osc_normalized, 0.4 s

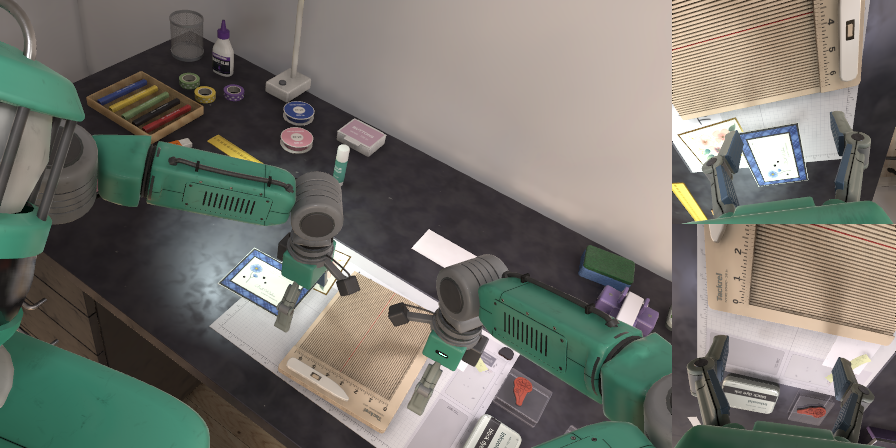R 464 -382 49, 0 0 -100, 98 -20 0, 111. L 514 -149 50, 0 0 -100, -98 20 0, 98. Camera -110 -302 862, 70 14 -70, 32 -94 14

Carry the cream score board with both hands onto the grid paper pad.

[-0.125, -0.035, 0.385, 0.000, 0.000, 0.000, -1.00, -0.114, 0.033, 0.386, 0.000, 0.000, 0.000, -1.00]
